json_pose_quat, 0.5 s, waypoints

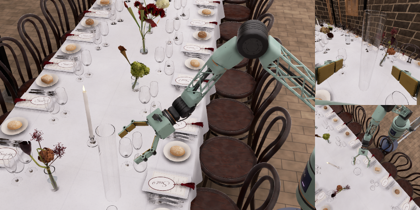R 1033 171 314, 70 55 -44, 62 -79 0, 176. Base. Camera 687 1267 1574, 14 -75 -65, -98 -19 1
{"arm": {"position": [1.033, 0.171, 0.314], "rotation": [0.173, -0.803, -0.276, -0.498], "gripper": 0.176}, "base": [0.000, 0.000, 0.000]}

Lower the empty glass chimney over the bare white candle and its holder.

{"arm": {"position": [1.061, 0.194, 0.297], "rotation": [0.172, -0.803, -0.276, -0.499], "gripper": 0.136}}
